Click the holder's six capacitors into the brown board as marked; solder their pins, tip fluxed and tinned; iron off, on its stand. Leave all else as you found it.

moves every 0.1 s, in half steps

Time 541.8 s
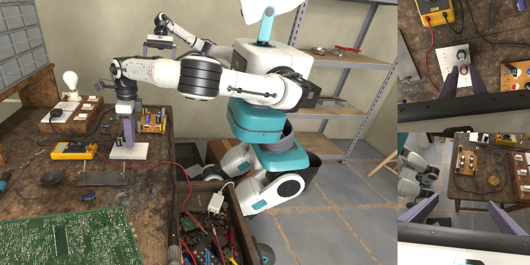C531 R455584527505579439400500491128e515566586 L451619413500600500490500599028e506538364

hold
hold
hold
hold
hold
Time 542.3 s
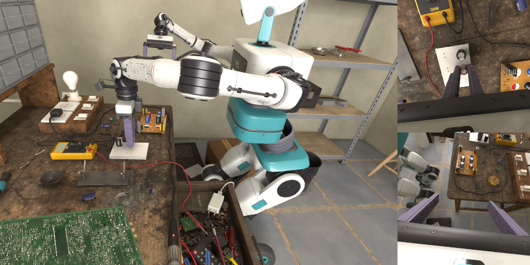C531 R455584527505579439400500491128e515566586 L451619413500600500490500599018e506538364

L500484500
L500464500
L503446504500504500500e506470503
L503438510500512500500
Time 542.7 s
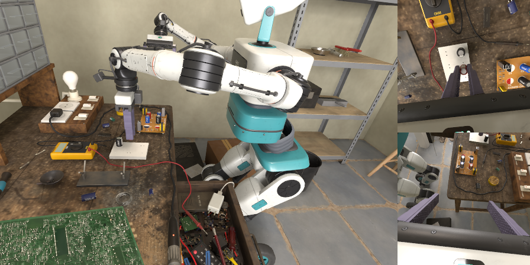C531 R455584527505579439400500491128e515566587 L451610414500600500492500600018e507535364

L509452519500530500500
L514474530500550500500
L518490542500566500500
L521498548500574500500e490500517
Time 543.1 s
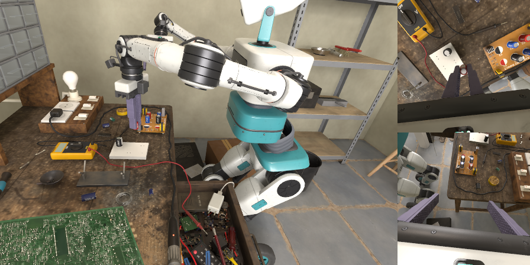C531 R455584527505579439400500491128e516566587 L454604421500600500533500594018e506533366

L521500550500576500500e489498522
L521500550500578500500e489502520
L523502549500578500500e487506522
L523502549500578500500e487508522
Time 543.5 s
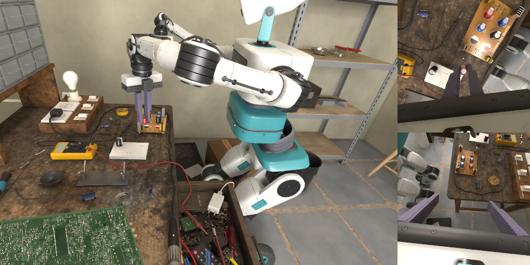C531 R455585527505579439400500491128e515566587 L459605432500600500581500559018e504533371

L524502555500574500500e487504526
L524504557502566500500
L526508557502552500500
L523510553500538500500
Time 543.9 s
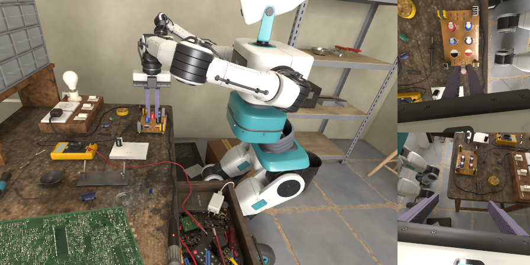C531 R455584527505579439400500491128e515566587 L464606443500600500598500520018e501534377

L520510546500522500500
L515510536500508500500
L509506519500502500500
L503502506
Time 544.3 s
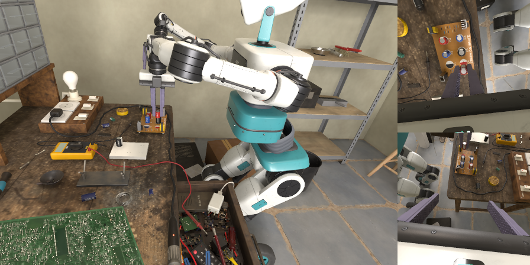C531 R455584527505579439400500491128e515566587 L468608451500600500600500510018e499535383

L500500500502500500500
hold
L500502500
L500518500
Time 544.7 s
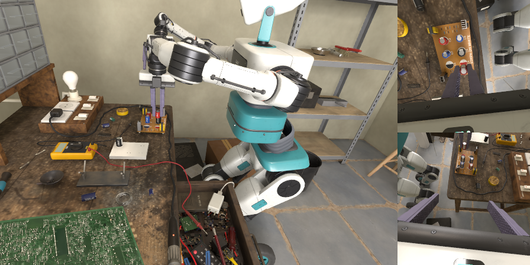C531 R455584527505579439400500491128e515566587 L468608451500600501600500510018e499536382

L500534500
L498540500e496512503
L498538500
L500528500
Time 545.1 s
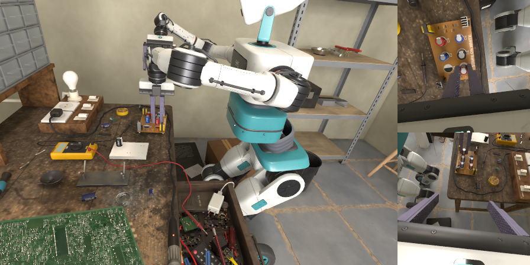C531 R455584527505579439400500491128e516566587 L468617451500600501600500510018e498539383

L502518500
hold
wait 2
L500498500
L500494498
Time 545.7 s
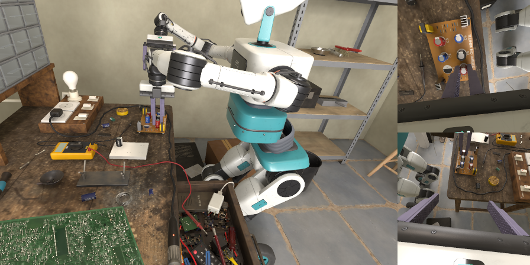C531 R455584527505579439400500491128e516566587 L468618451500600501600500510018e498540382

hold
hold
L500504500
L500506500
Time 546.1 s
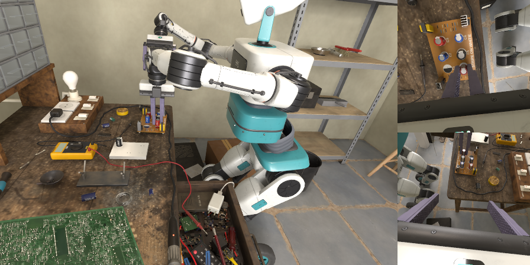C531 R455584527505579439400500491128e516566587 L468617451500600501600500510018e498540382

hold
hold
L500510500
L500518500
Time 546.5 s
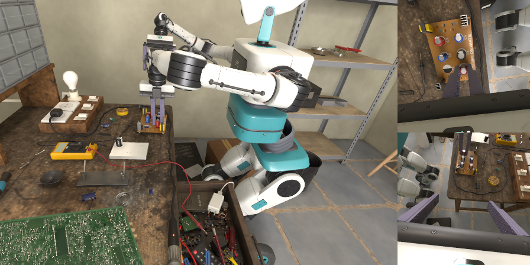C531 R455584527505579439400500491128e516566587 L468618451500600501600500510018e498540382

L500524500
L500528500
L500524498
hold
hold
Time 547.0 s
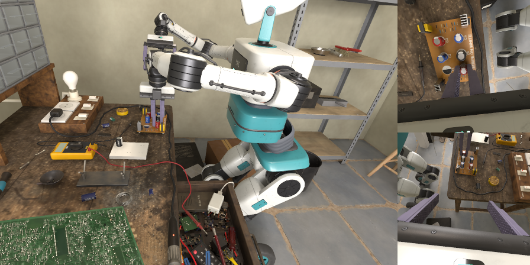C531 R455584527505579439400500491128e516566587 L468619451500600501600500510018e497541382

L500518498
L500512498
L500506498
L500500500498500500510
L500500500498500500507
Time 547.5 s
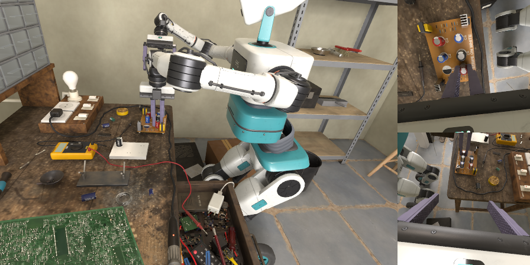C531 R455585527505579439400500491128e516566587 L468619451500600501600500510018e497541382

hold
hold
hold
hold
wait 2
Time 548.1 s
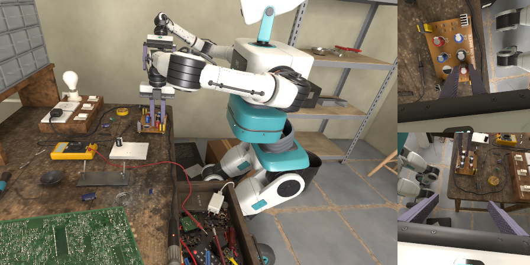C531 R455584527505579439400500491128e515566587 L468619451500600500600500510025e497541383

L500480500
L499458496500500500503
L490438483e511466490
L477432467e514466482
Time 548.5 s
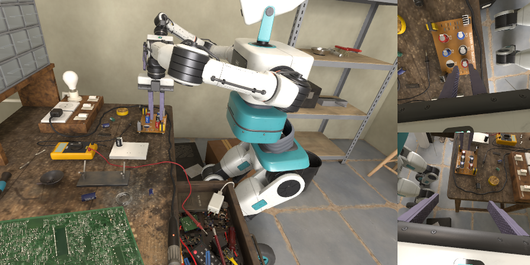C531 R455584527505579439400500491128e516566587 L467611449499600500600501510025e499537381

L459456437e516484466
L441486409500498498500e516502455
L432500398
L434506398
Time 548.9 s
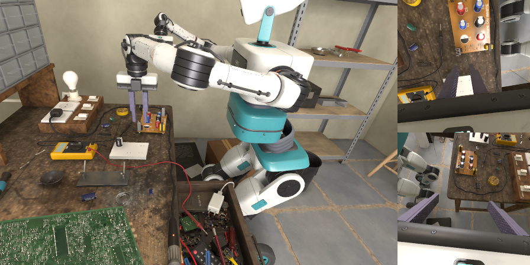C531 R455584527505579439400500491128e516566587 L453605429501600500599499511028e502536373

L439514403
L444520413
L457520435
L472516459
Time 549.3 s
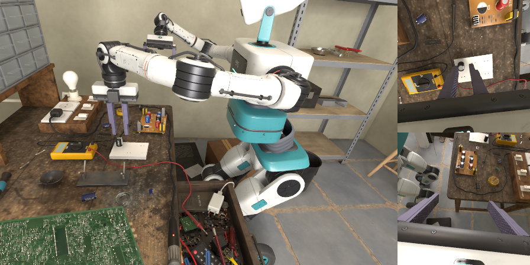C531 R455584527505579439400500491128e516566587 L442609412501600500599499511028e503541369

L487508480
hold
hold
L498500502
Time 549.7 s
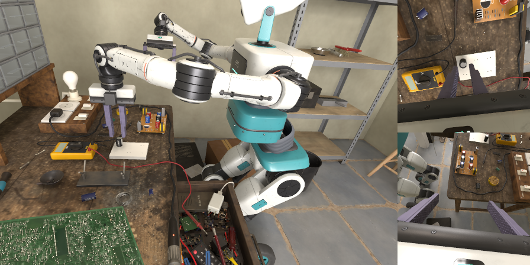C531 R455584527505579439400500491128e516566587 L441610410500600500599500511028e503542368

hold
hold
L500518502e500502500
L500534502e502506498
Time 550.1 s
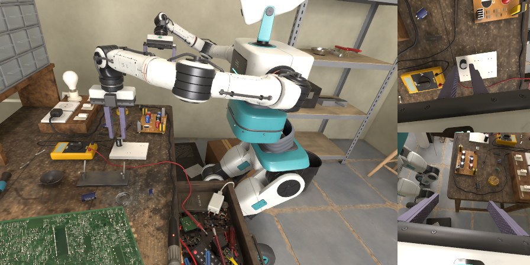C531 R455584527505579439400500491128e516566587 L441611411500600500599500511028e503542368

L500542500
L498538500
L500522500
hold
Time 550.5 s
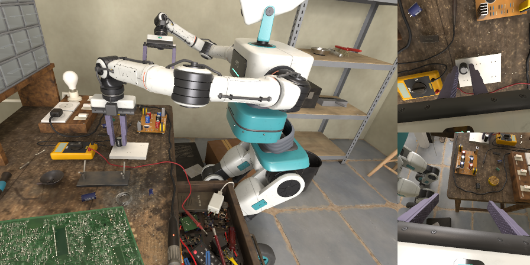C531 R455584527505579439400500491128e516566587 L441619411500600500599500511028e502545368

L500500500
L498500500500500500472
hold
hold
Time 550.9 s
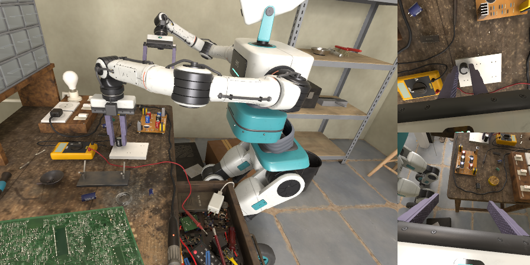C531 R455584527505579439400500491128e516566587 L440619411500600500599500511028e502545369

hold
hold
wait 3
L500478500
L502456500500498500500
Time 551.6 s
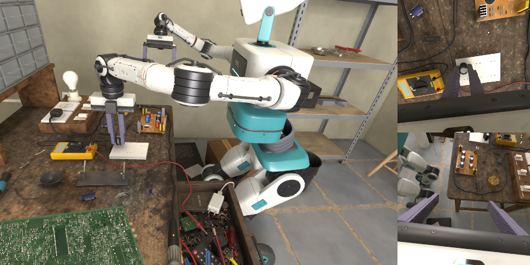C531 R455584527505579439400500491128e516566587 L440615411500600500599500511020e502544369

L503442506500490500500
L506440513500480500500
L512456529500458500500e503470510
L518480544500434500500e498476516
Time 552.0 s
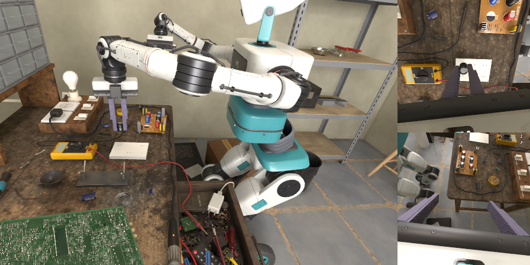C531 R455584527505579439400500491128e516566587 L443605415500600500594500535020e503538370

L521494554500420500500e494486519
L524498557502416500500e494488519
L524500559502414500500e493486523
L526500559500412498500e494486527
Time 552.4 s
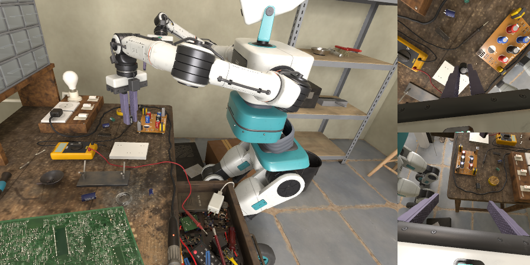C531 R455584527505579439400500491128e515566587 L448604428500600500553500585020e502535374

L526502561500412498500e492484533
L527504565500416500500
L527506565500434500500
L526510561502452500500
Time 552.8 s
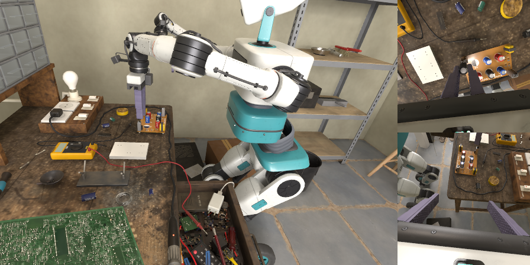C531 R455584527505579439400500491128e515566587 L454606442500600499500501600020e500532382

L523512553502470500500
L518512544500486500500
L509508525
hold
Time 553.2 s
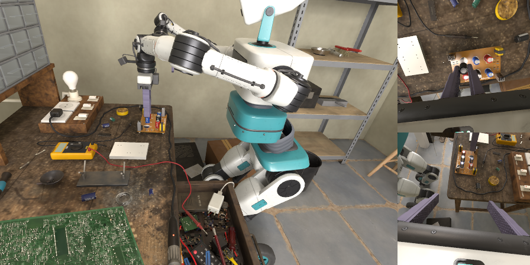C531 R455584527505579439400500491128e515566587 L458608450500600499490501600020e498532388

L500500500502500500500
hold
L500502498
L498516498
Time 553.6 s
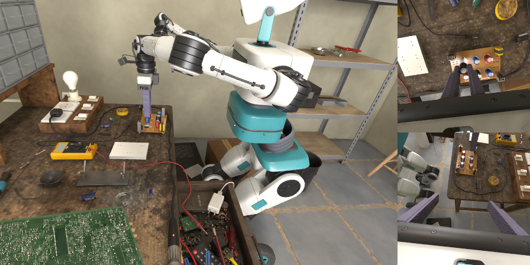C531 R455584527505579439400500491128e515566587 L457608450500600500490500600020e498532387

L498532498e496508503
L498540498
L500538500
L500530500
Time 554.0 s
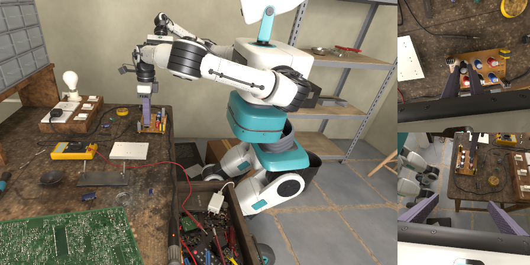C531 R455584527505579439400500491128e516566587 L457617450500600500490500600020e497535387

L500516502
L500506500
L500504500
hold
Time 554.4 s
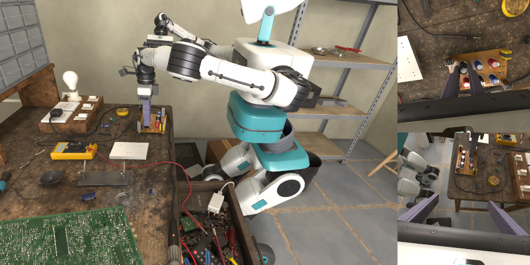C531 R455584527505579439400500491128e516566587 L457618450500600500490500600020e497536388

hold
L500496500
L500492500
hold
L500500500
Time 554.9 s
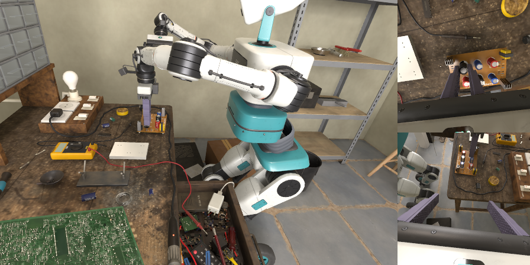C531 R455584527505579439400500491128e516566587 L457617450500600500490500600020e497536388

L500504500
L500508500
hold
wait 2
L500496500
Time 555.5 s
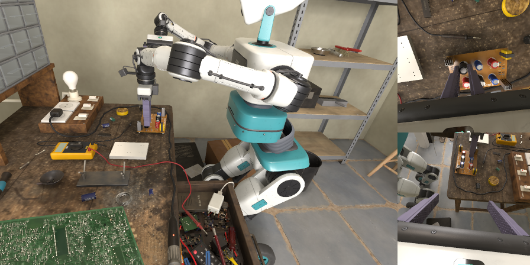C531 R455584527505579439400500491128e516566587 L457618450500600500490500600020e497537388

L500494500
L500494502
L500498502
L500504502
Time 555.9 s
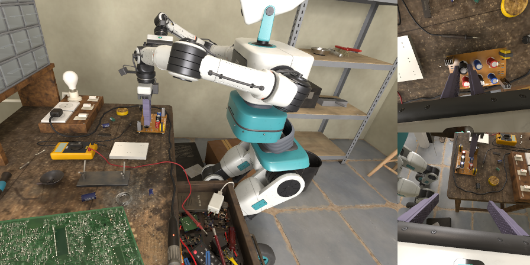C531 R455584527505579439400500491128e516566587 L457617450500600500490500600020e497536388

L500508500
hold
hold
hold
L502498500
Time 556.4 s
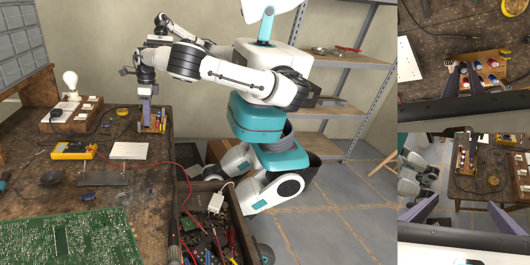C531 R455584527505579439400500491128e516566587 L457618450500600500490500600020e497537388

L502496500
L502496500
hold
L500502498
